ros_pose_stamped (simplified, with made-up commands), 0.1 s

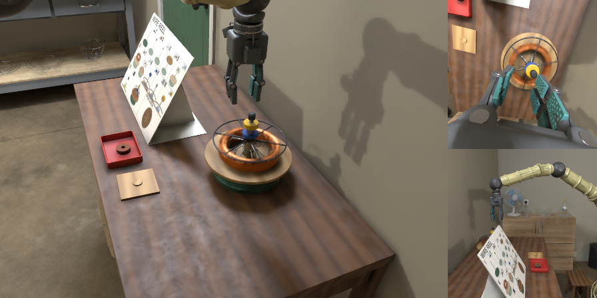R 987 -299 262, 1 0 -100, 87 -50 1, 45. Camera 360 -819 697, 59 54 -60, 70 -72 4
pose: {position: {x: 0.9870, y: -0.2993, z: 0.2617}, orientation: {x: 0.865, y: 0.501, z: 0.006, w: 0.001}}
gripper: {position: 0.0455}

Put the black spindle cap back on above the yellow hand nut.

pose: {position: {x: 0.9490, y: -0.2873, z: 0.2866}, orientation: {x: 0.865, y: 0.501, z: 0.001, w: 0.003}}
gripper: {position: 0.0761}
